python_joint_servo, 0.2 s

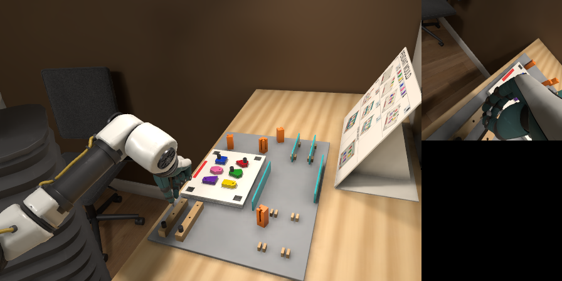R joints -5 38 122 63 -80 -38, 363 -258 81, 0 0 -100, 50 87 0, 2, tips 15 38 124, 24 56 126, 6 54 125, -10 40 60, -21 39 54. Torso joints 440. Base. Camera 222 -856 559, 35 80 -49, 89 -45 -10
arm.servo_j([-0.094, 0.661, 2.129, 1.104, -1.403, -0.657])
arm.gripper.move(0.002)
arm.move_thumb(0.015, 0.038, 0.124)
arm.move_index(0.024, 0.056, 0.126)
arm.move_middle(0.006, 0.054, 0.125)
arm.move_ring(-0.010, 0.040, 0.060)
arm.move_little(-0.021, 0.039, 0.054)
torso.move(0.440)
base.move(0.000, 0.000, 0.000)

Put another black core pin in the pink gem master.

arm.servo_j([0.092, 0.445, 2.032, 0.968, -1.598, -0.699])
arm.gripper.move(0.000)
arm.move_thumb(0.016, 0.050, 0.120)
arm.move_index(0.022, 0.048, 0.123)
arm.move_middle(0.006, 0.050, 0.123)
arm.move_ring(-0.010, 0.041, 0.058)
arm.move_little(-0.021, 0.040, 0.052)
